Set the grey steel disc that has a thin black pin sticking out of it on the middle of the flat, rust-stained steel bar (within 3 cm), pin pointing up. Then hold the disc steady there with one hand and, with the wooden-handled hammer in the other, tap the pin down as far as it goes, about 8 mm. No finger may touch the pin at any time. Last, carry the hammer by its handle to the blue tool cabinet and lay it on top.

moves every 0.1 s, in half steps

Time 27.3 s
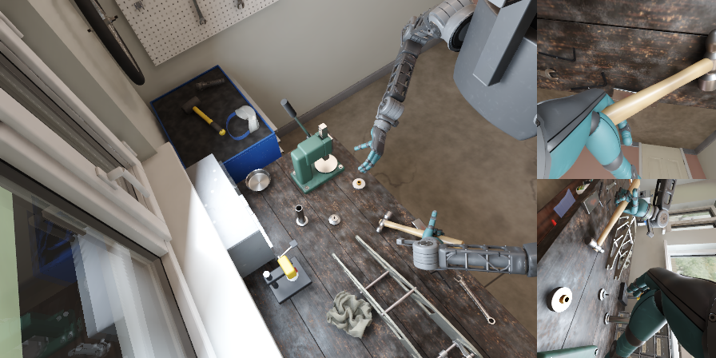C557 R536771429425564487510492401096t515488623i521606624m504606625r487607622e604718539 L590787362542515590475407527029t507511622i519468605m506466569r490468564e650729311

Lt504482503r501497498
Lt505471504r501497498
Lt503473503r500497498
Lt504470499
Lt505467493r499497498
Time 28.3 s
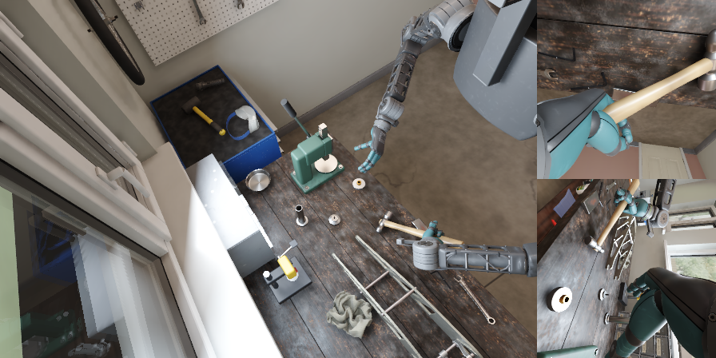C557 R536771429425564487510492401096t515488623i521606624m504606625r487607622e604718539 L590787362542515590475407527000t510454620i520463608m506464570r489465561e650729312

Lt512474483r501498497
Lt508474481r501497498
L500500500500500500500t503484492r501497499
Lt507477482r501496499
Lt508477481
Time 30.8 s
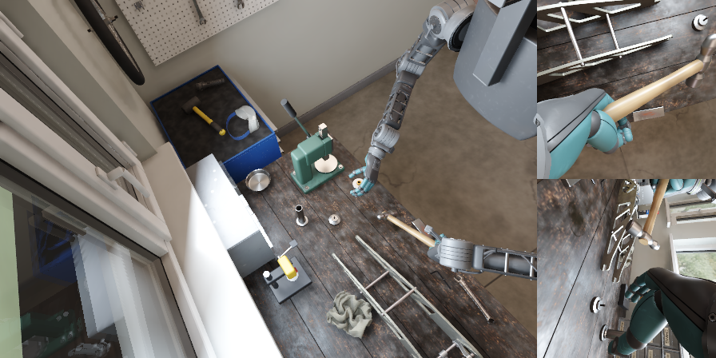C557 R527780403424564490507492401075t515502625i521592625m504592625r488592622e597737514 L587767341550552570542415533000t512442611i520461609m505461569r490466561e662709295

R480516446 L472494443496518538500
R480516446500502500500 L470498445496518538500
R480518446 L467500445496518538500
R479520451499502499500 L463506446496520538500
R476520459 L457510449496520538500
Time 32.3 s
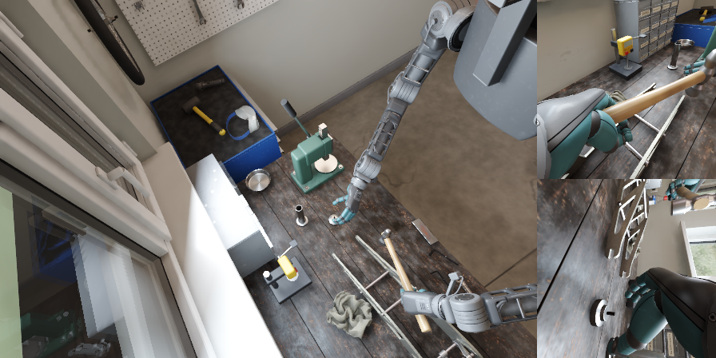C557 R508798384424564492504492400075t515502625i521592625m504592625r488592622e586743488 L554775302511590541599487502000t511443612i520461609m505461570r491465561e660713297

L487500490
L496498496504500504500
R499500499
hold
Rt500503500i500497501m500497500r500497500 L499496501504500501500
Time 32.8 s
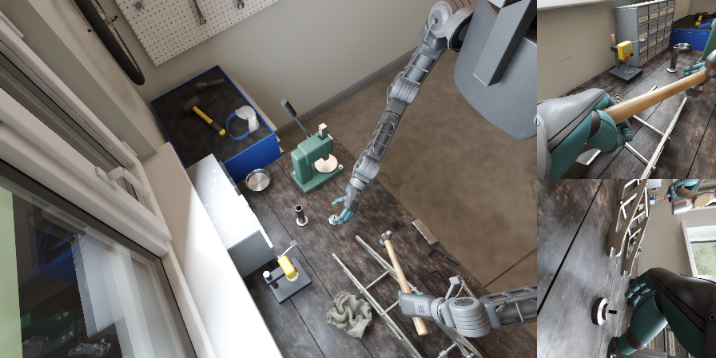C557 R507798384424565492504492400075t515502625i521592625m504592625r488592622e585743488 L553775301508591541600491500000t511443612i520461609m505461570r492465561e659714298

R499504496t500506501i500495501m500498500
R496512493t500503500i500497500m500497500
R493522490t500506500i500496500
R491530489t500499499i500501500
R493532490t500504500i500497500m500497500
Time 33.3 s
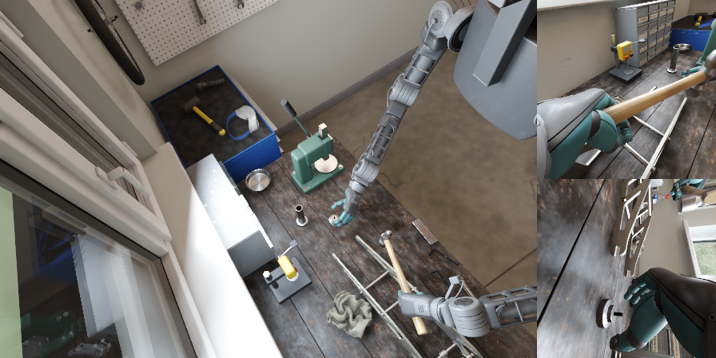C557 R506802383424565492504492400065t515508625i521587626m504589625r488589622e585743484 L552775301508591541600491500000t511442612i520461609m505461570r492465561e659714298

R497530494t500497500i500501500m500499500
R499528499t500498500m500501500
R500526500i500502500m500501500 L499496499506500500500
R499520501m500501500
R500512500
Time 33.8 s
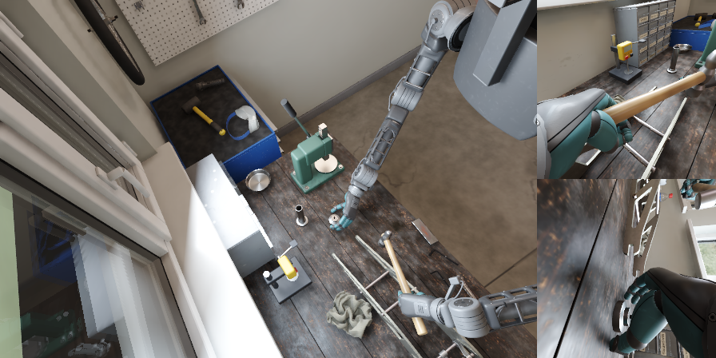C557 R506809382424564491504491400068t514505625i521588626m504588625r488589622e586744479 L552775301508590542600491500000t511442612i520461609m505461570r492465561e659714298

R500508500
hold
Rt504501500 L500498500
Ri501501500
Rt504506500i501495500m500494500r500494500
R500508503t503512500i501489500m500488500r500488500
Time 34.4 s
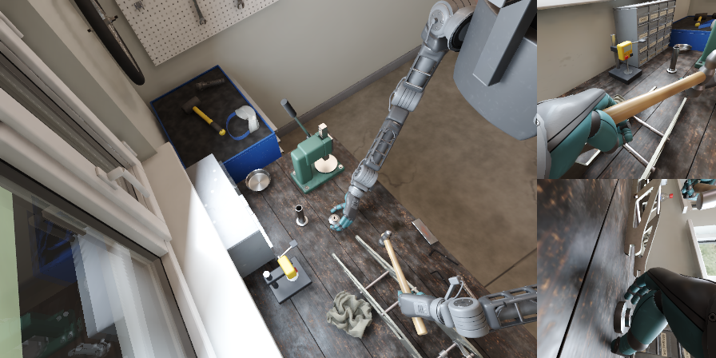C557 R506809381424564491504492400065t512506624i521587626m504585625r488586622e586744479 L552775301508590542600491500000t511442612i520461609m505461570r492465561e659714298

R499510504t503513500m500488500r500488500
Rt503512500i501489500m500495500r500495500
Rt503504500i501490500m500496500r500495500
Rt502498501i501496500
Ri501495500
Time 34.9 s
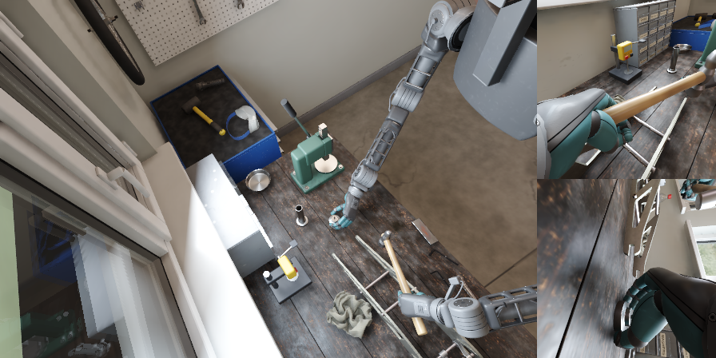C557 R505809381424564490504490401047t512515625i520580626m504574625r488575622e586744479 L552775301508590542600491500000t511442612i520461609m505461570r492465561e659714298

Rt502497500i501495500
hold
Ri501495500
Rt503506499i501497499m500498499
Rt503519497i501490498m500495498
Rt504529494i501483497m500492498
Rt504527494i501483497m500493498r500496500
Rt503516497i501486498m500493499r500494500
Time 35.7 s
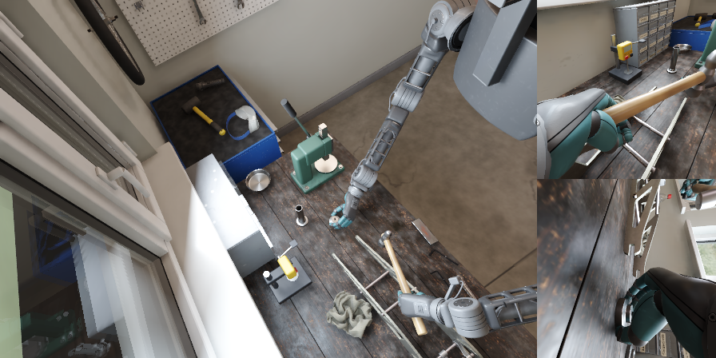C557 R505809381424564490504490401037t513523623i520579625m504571625r488574622e586744479 L552775301508590542600491500000t511442612i520461609m505461570r492465561e659714298

Rt502508499i501489499m500495499
Rt502506499i501491499m500496499
Rt502505501i501493500m500508500r500509500
Rt503513501i502494501m500511501r501513502
Rm500513502r501513502
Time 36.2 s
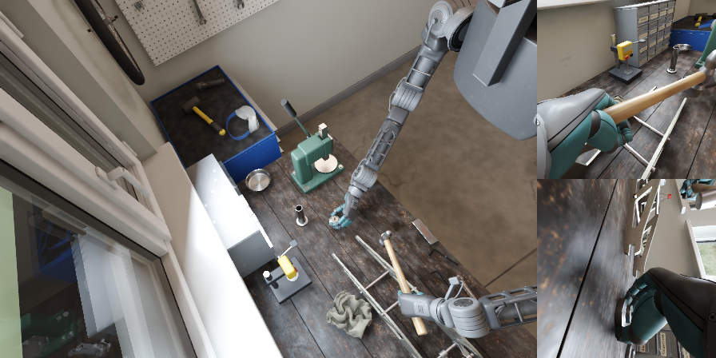C557 R505809381424564491504490401040t513522625i520579626m504577625r488576622e586744479 L552775301508590542600491500000t511442612i520461609m505461570r492465561e659714298

Rm500514502r500514501
Rt503511499i501492500m500514501r500514500
Rt503511500i501491500m500514500r500514499
Rm500513499r500514498
Rm500512498r499511498
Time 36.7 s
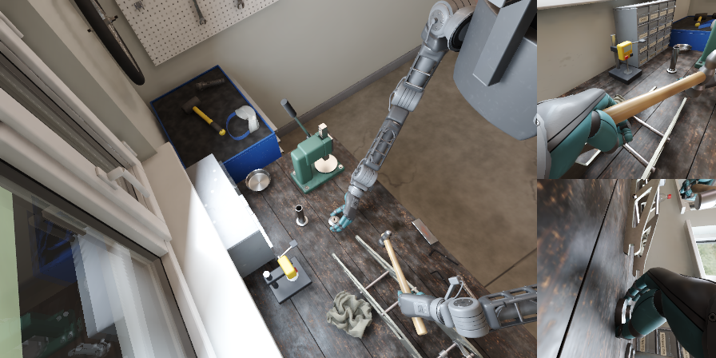C557 R505809382424564490504490401050t512524627i520580627m504598627r488598623e586744479 L552775301508590542600491500000t511442612i520461609m505461570r492465561e659714298

Rt504512499i501492500r499509499
hold
hold
R500506503t505511499
R501498501
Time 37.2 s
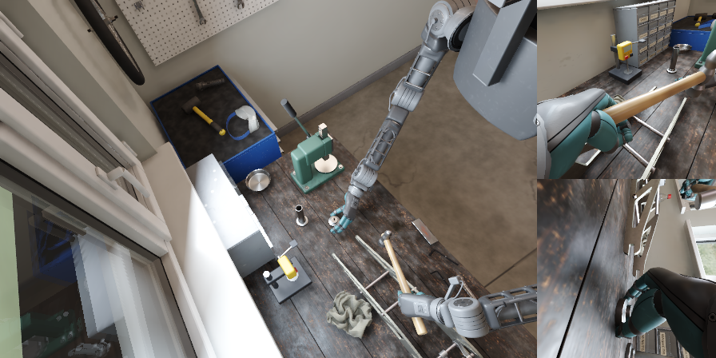C557 R505809382424564491504491401054t512524627i520580627m504606625r487607622e586744479 L552775301508590542600491500000t511442612i520461609m505461570r492465561e659714298

R501486501
R501472499t503510499
R499460499t500510499i500491500
R497458497
R499468499
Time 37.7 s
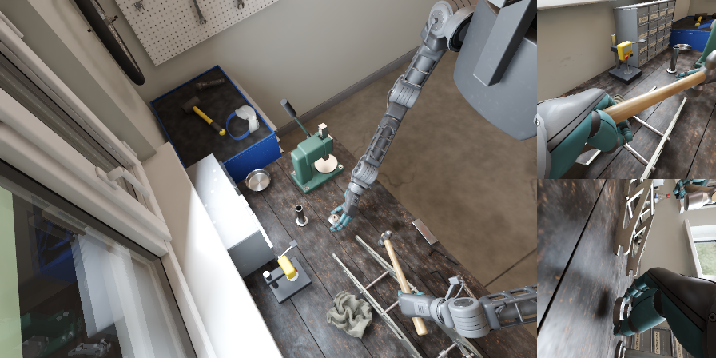C557 R505803382424565492504492400054t516525628i522582628m504606625r487607622e584743483 L552775301508590542600491500000t511442612i520461609m505461570r492465561e659714298

R500480497i500491500
R500490500
hold
hold
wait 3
R499498499
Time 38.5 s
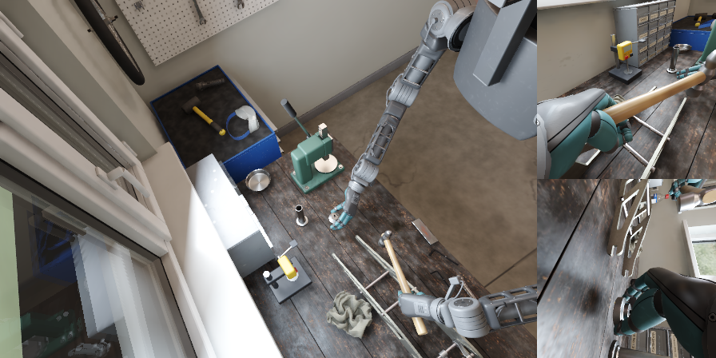C557 R506800382424565492504492400053t515526628i523582628m504606625r487607622e584743484 L552775301508590542600491500000t511442612i520461609m505461570r492465561e659714298

R499498496
hold
hold
hold
R510496504500496500500
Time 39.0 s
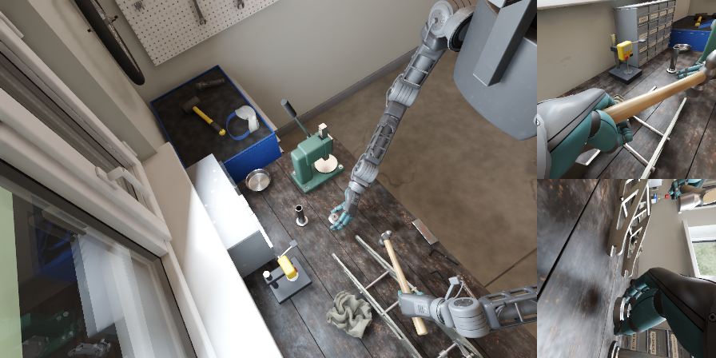C557 R506800382424565491504492400053t515526628i523582628m504606625r487607622e584743484 L552775301508590542600491500000t511442612i520461609m505461570r492465561e659714298

R524490507499490501500
R544482513499480501500
R562476514500472500500
R569472513500466500500
R572476507500464500500
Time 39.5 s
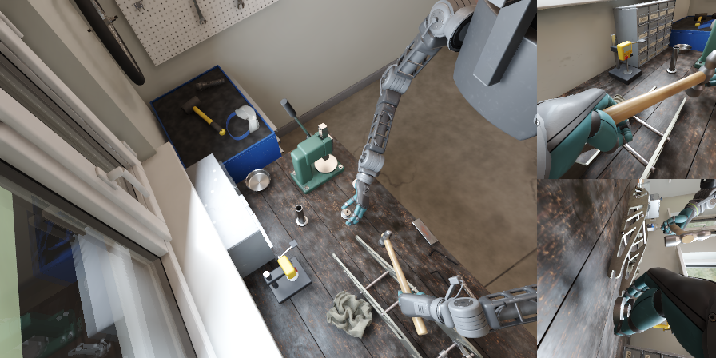C557 R520795384427564475526491404053t515526628i523582628m504606625r487607622e578739498 L552775301508590542600491500000t511442612i520461609m505461570r492465561e659714298

R566486496500462500500
R561496484500462497500
R554502474499464499500
R551504472500464500500
R549506470500466500500
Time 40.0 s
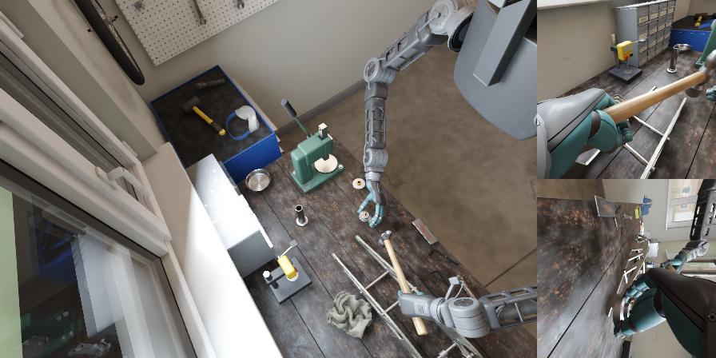C557 R536795378439564453555492417053t515526628i523582628m504606625r487607622e563729503 L553775301509590542600491500000t511442612i520461609m505461570r492465561e659714298

R542504472500468500500
R534504477499474499500
R521502484501484499500
R510500493501492499500
hold
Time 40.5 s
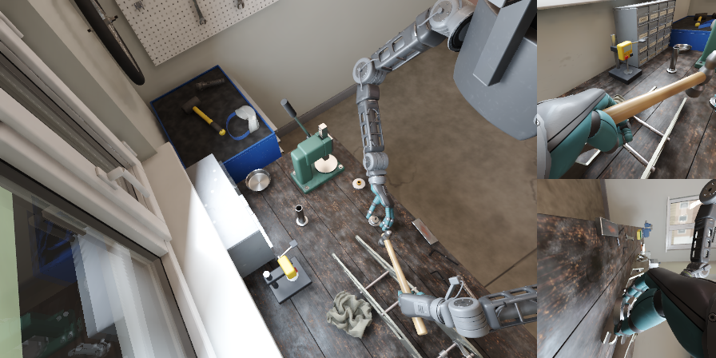C557 R543796374448565444568492427053t515526628i523582628m504606625r487607622e552723498 L552775301508590542600491500000t511442612i520461609m505461570r492465561e659714298

hold
hold
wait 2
Re508508503
hold
Re514510506
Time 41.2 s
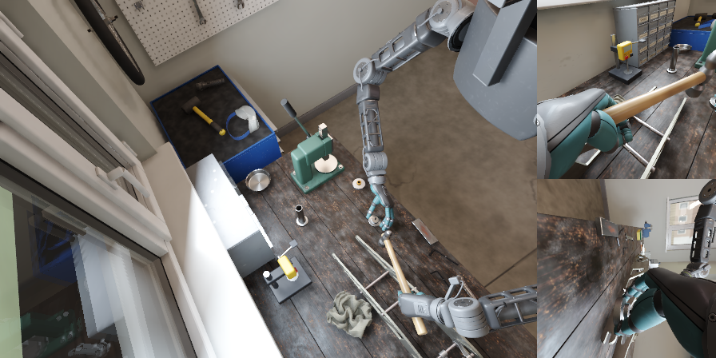C557 R543796374448565444568491427053t515526628i523582628m504606625r487607622e552723498 L552775301508590542600491500000t511442612i520461609m505461570r492465561e659714298

hold
Re517514506
Re521516507
Re527518507
R500500500e531520506
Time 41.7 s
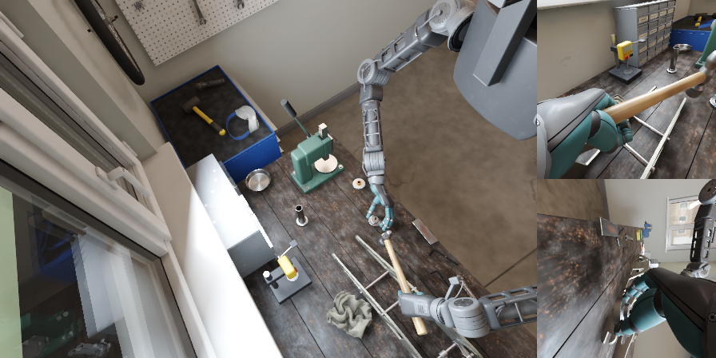C557 R543796374448565444568491427053t515526628i523582628m504606625r487607622e557727499 L552775301508590542600491500000t511442612i520461609m505461570r492465561e659714298

Re538526507
R503500500e548530506
Re558534501
Re566538498
R501502501e575540493
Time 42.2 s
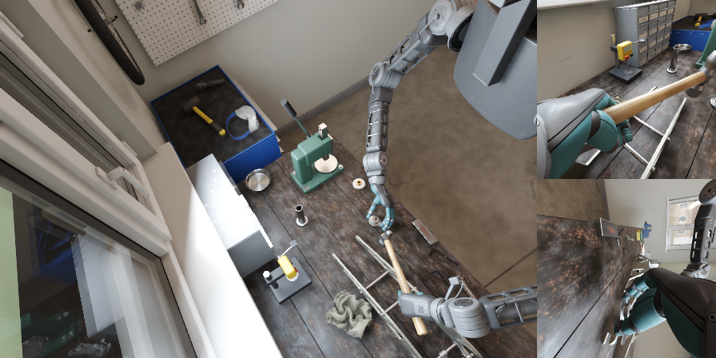C557 R543796374448565444568491427053t515526628i523582628m504606625r487607622e569734500 L552775301508590542600491500000t511442612i520461609m505461570r492465561e659714298

R503500500e582538486
Re586536479
R501500499e588534469
R501500499500500500500e589530462
Re573520463
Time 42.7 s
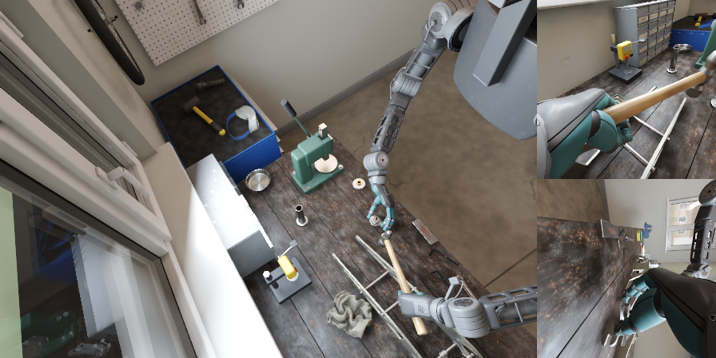C557 R543796374448565444568491427053t515526628i523582628m504606625r487607622e591743494 L552775301508590542600491500000t511442612i520461609m505461570r492465561e659714298

R500500500
Re514502491
hold
hold
hold
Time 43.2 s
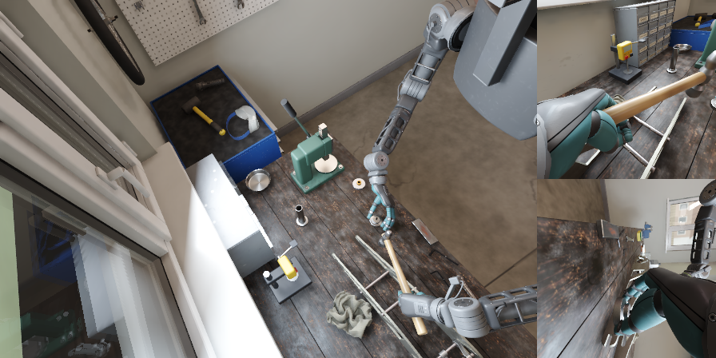C557 R543796374448565444568491427053t515526628i523582628m504606625r487607622e596744491 L552775301508590542600491500000t511442612i520461609m505461570r492465561e659714298

B500499504
B501496512
R500498500 B502492523
B503488534
B503484544
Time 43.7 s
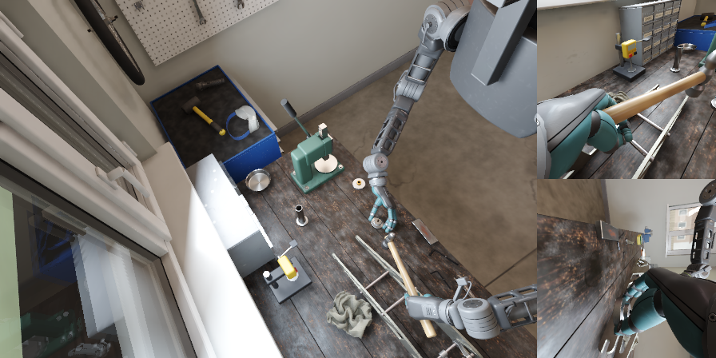C557 R545796371451565441572491431053t515526628i523582628m504606625r487607622e591744491 L558775299506590542599491506000t511442612i520461609m505461570r492465561e664714302

B503480554
B503476562
R499498501500498500500 B502473570
B501471575
B500469580
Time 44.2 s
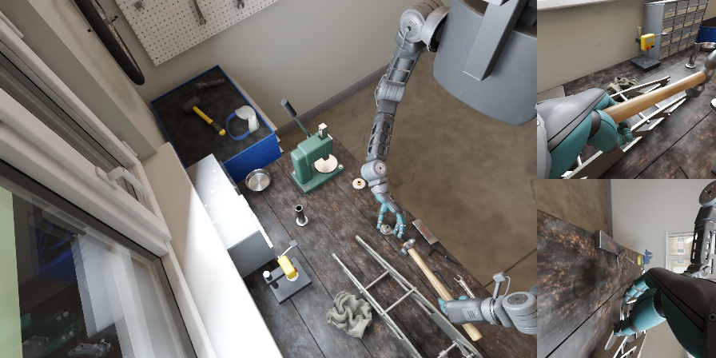C557 R553796364466565432586492449053t515526628i523582628m504606625r487607622e570744491 L582775297496590543596491528000t511442612i520461609m505461570r492465561e685714323

B498467583
B495467584
B493468583
B492469581
B491470578
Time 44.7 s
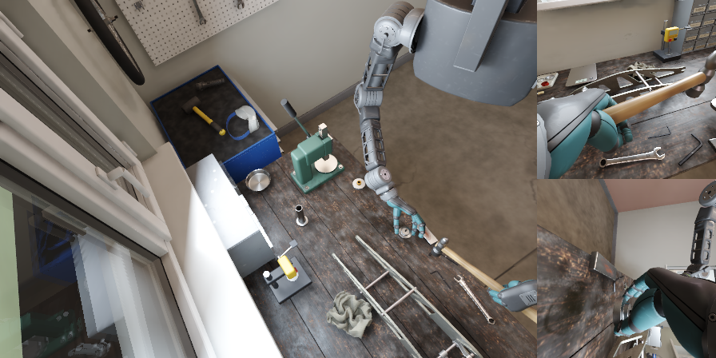C557 R568796360488565425597492477053t515526628i523582628m504606625r487607622e548744487 L616775304484590539583491555000t511442612i520461609m505461570r492465561e707714360

B490473574
B489477567
B490481559
L501496499504500501500 B491484550
B492487541
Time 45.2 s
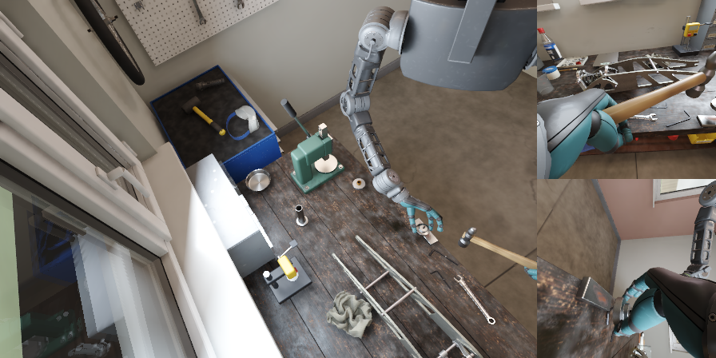C557 R584796362505565424600492500053t515526628i523582628m504606625r487607622e535744481 L643775319475590535568491572000t511442612i520461609m505461570r492465561e719714394

B493491531
B496495519
L500498497500500503500 B499498508
L499496496
hold
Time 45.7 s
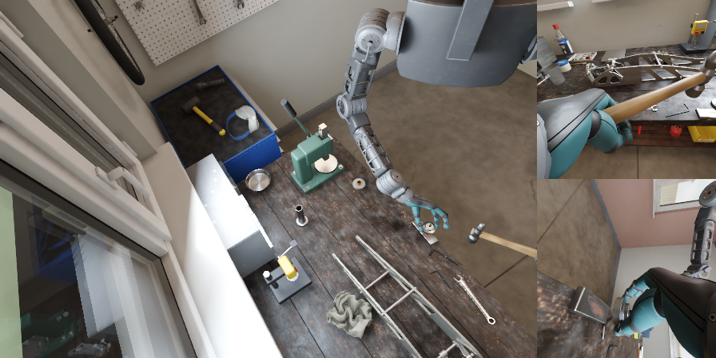C557 R588796363510565424599492506053t515526628i523582628m504606625r487607622e532744479 L650775324474591533564491577000t511442612i520461609m505461570r492465561e721714404

L500498500501500504500
hold
hold
hold
R500504500
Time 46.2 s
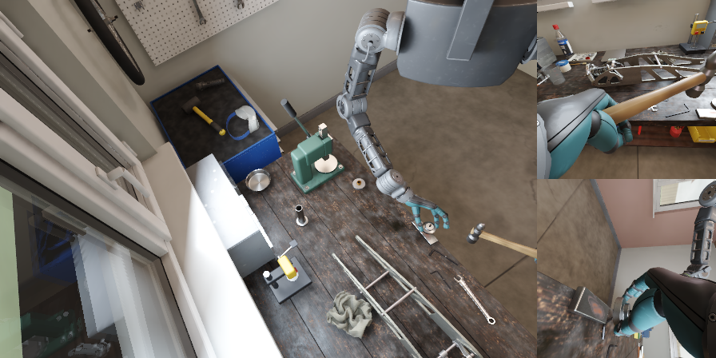C557 R588796364510565424599492506053t515526628i523582628m504606625r487607622e532744479 L650775324473591533564491577000t511442612i520461609m505462570r492465561e721714404

R499512501
R497522503
R496530501
R496530501
R499528501
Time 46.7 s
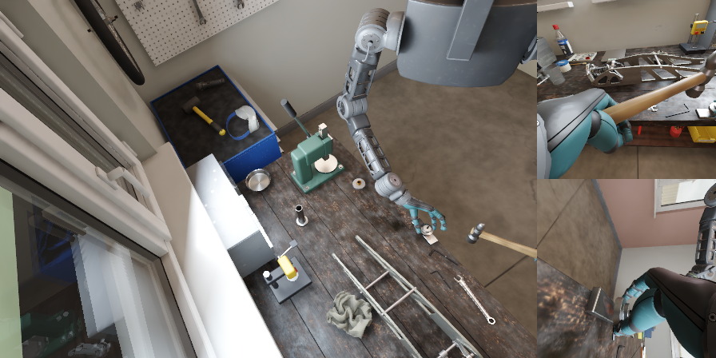C557 R588802364510565424599491506053t515526628i523582628m504606625r487607622e532744478 L650775324473591533564491577000t511442612i520461609m505461570r492465561e721714404

R499520501
R499514499
R499508499
R500506500
hold
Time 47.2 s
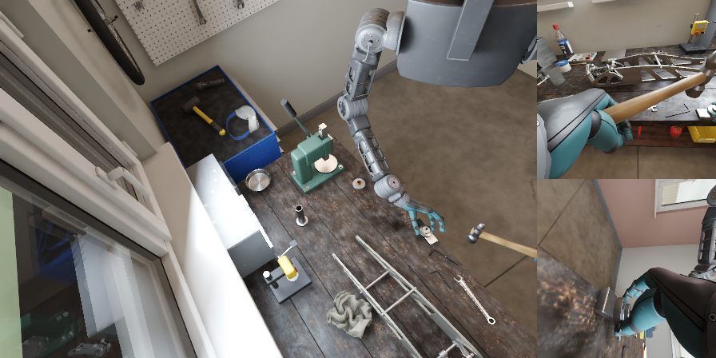C557 R588805364510564424599491506053t514526628i523582628m504606625r487607622e533744477 L650775324473591533564491577000t511442612i520461609m505461570r492465561e721714404

hold
hold
Rt501495498i500508500
Ri500511499
R500502500i500513499
Ri500505499
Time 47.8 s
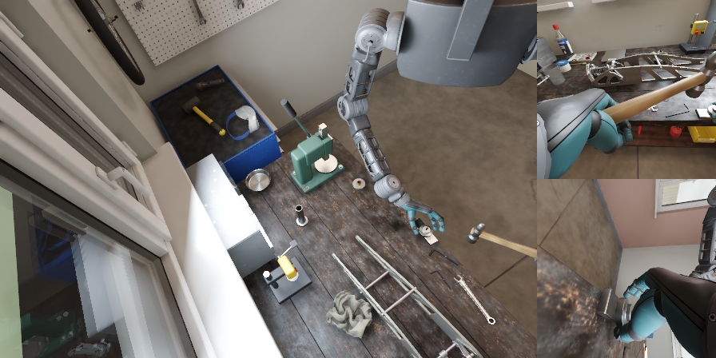C557 R588806364510565424599491506063t515522626i523594627m504606625r487607622e533744477 L650775324473591533564491577000t511442612i520461609m505461570r492465561e721714404

Ri499501499
Ri499503499
Ri499502499
Ri499500499
Ri499500499
Ri499498499
Ri500497500
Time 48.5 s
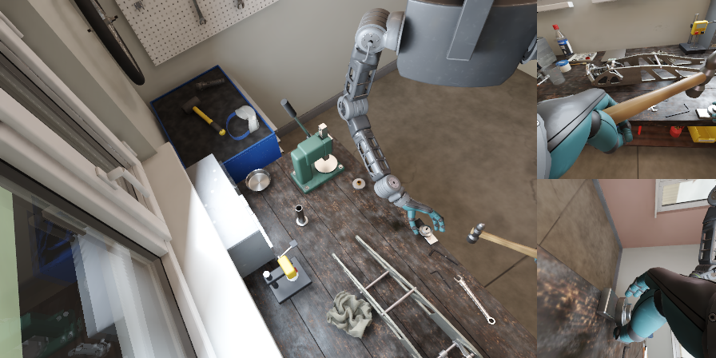C557 R588806364510565424599491506063t515521626i521593625m504606625r487607622e533744477 L650775324473591533564491577000t511442612i520461609m505462570r492465561e721714404

Ri500496500
Ri500498500 L499498501
L489500509506500503500
R500498500 L476506518510502504500
R499494499 L455512534517504506500
R500490500 L439520550525506506500
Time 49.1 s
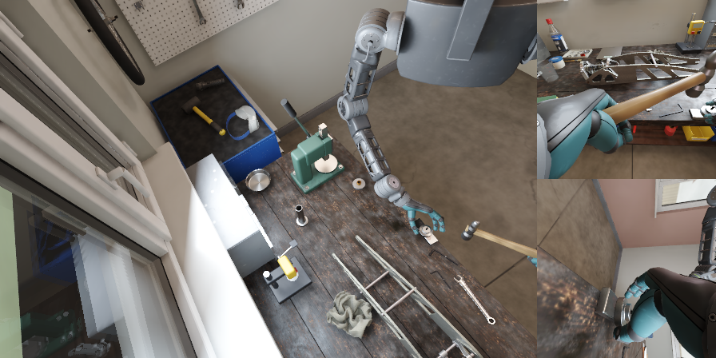C557 R588805364510564424599491506062t515521626i521591625m504606625r487607622e533744477 L646777328474588538565487575000t511442612i520461609m505462570r492465561e720716403

R500486500 L428522558530506507500
R500484500 L428524558528506506500
R501484499 L435528551523504506500
R501484499 L449532540516504501500
R501482499 L469536523506502500500
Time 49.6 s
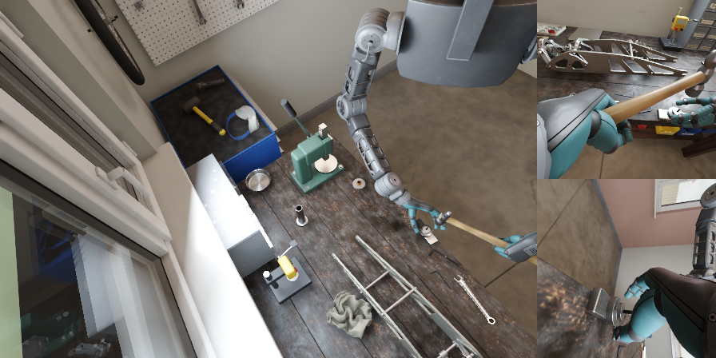C557 R588801364510565424599492506062t515521626i521591625m504606625r487607622e532744478 L629784342475579557568472568000t511442612i520461609m505461570r492465561e712722401

R500482500 L486538509496502499500
R500486500 L496540499490502499500
R501488499 L499538499489502500500
L499528499490502501500
R499494499 L499518499494500500500
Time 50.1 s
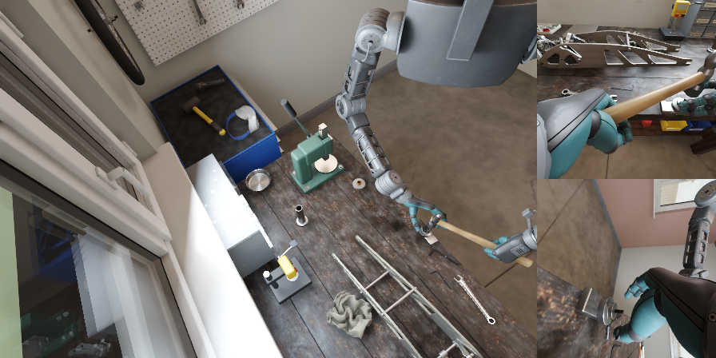C557 R588798364510565424599491506062t515521626i521591625m504606625r487607622e531744479 L628794343479583551568475569000t511442612i520461609m505461570r492465561e709725403

L500508497499500501500
hold
hold
hold
R501502499 L500484500504500504500
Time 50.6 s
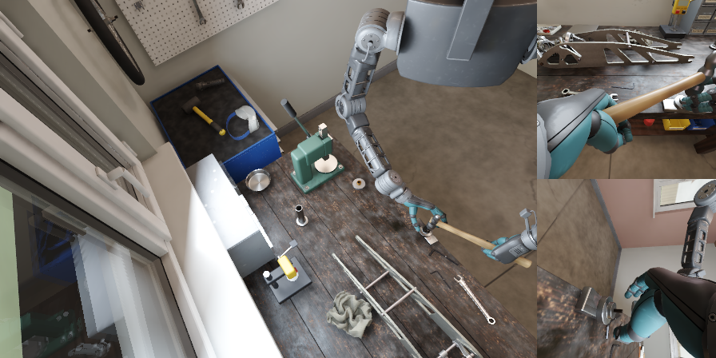C557 R588798364510565424599491506062t515521626i521591625m504606625r487607622e531744479 L628795343480584550568476569000t511442612i520461609m505461570r492465561e708726403

R501506499 L499470501510500507500
R503510497 L497446503516498510500
R501514496 L494426503521496513500
R501518496 L494414503525496514500
R501516496 L494418503525498514500
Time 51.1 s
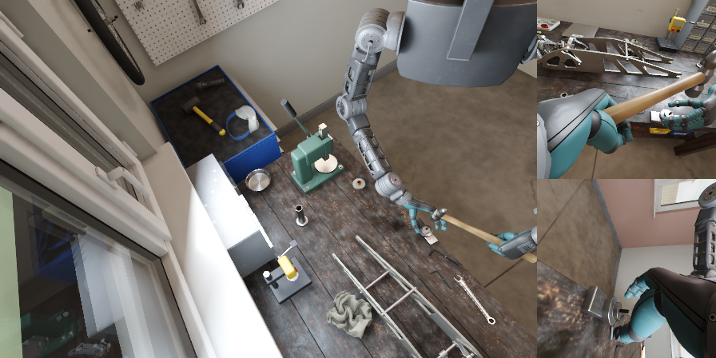C557 R588801363510565424599491506062t515521626i521591625m504606625r487607622e532744478 L627779345474574561568469566000t511442612i520461609m505461570r492465561e711723401

R501512496 L494436503521498513500
R500508497 L497456503514498508500
L499478501508500506500
R500502500 L500492500504500504500
hold
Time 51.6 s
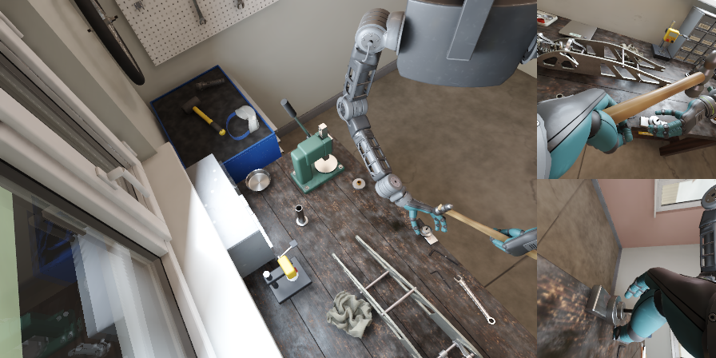C557 R588802363510564424599491506062t515521626i521591625m504606625r487607622e532744477 L626772345471568567569466564000t511442612i520461609m505461570r492465561e712721399

hold
Rt498490497i500493500
Rt499498498i500486500
Rt500501499i500487500
Ri500489500
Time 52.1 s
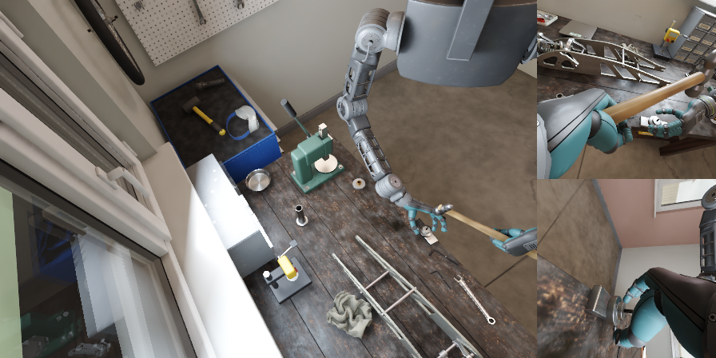C557 R588802363510565424599491506058t514519624i521578625m504606625r487607622e532744477 L626772346471568567569466564000t511442612i520461609m505461570r492465561e712721399

Rt500503500i500494500
Rt500502500i500496500
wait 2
Ri500499500
Ri500498499
hold
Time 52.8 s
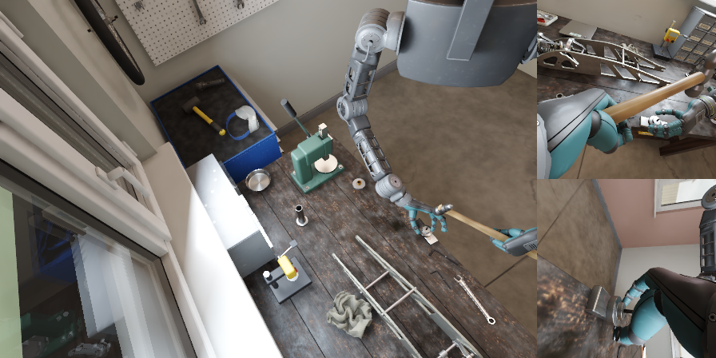C557 R588802363510565424599491506053t514521624i521572625m504606625r487607622e532744477 L626772345471568567569466564000t511442612i520461609m505461570r492465561e712721399

Ri501497499
Ri501498500
Ri501500501
Ri500501501
R499502501i499503501
Ri499505501
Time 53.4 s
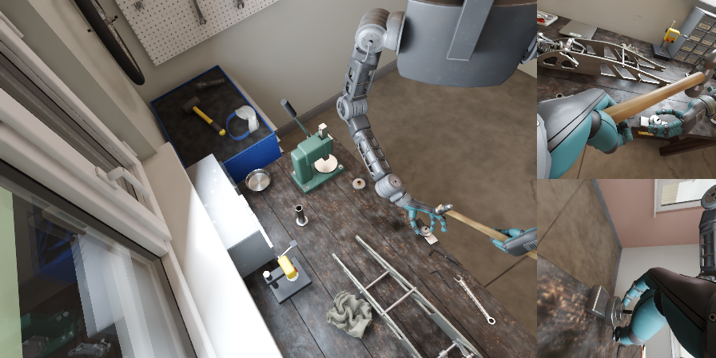C557 R588802363510564424599491506052t514521624i521571626m504606625r487607622e532744477 L626772345471568567569466564000t511442612i520461609m505461570r492465561e712721399

Ri499506501
Ri500501500
Ri500498499
R504498499
R510500499
R511500500i501499500
